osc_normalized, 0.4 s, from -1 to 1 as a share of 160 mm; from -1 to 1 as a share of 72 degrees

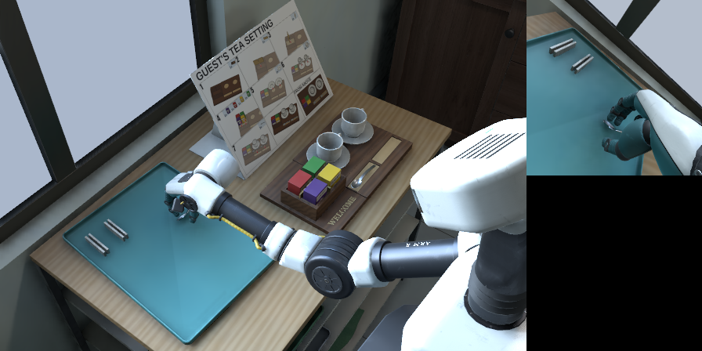R 711 -84 35, 0 0 -100, 100 7 0, 27, tips 15 26 125, 24 67 125, 6 68 126, -10 40 66, -22 39 60. Base. Camera 0 431 1061, 46 -51 -72, -75 -66 -1

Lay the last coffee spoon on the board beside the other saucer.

[-0.063, -0.004, -0.029, 0.000, 0.000, 0.000, 0.43, 0.000, 0.000, 0.000, 0.000, 0.000, 0.000, 0.000, 0.000, 0.000, 0.000, 0.000, 0.000, 0.000, 0.000, 0.000, 0.000, 0.000, 0.000]
